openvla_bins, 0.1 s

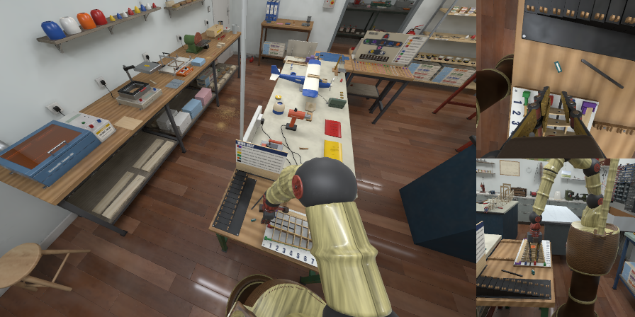R 153 343 936, 0 62 78, 11 -78 62, 24. Base. Camera 1040, 0 -62 -78

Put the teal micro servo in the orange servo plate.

118 127 130 128 119 117 47 128 128 128
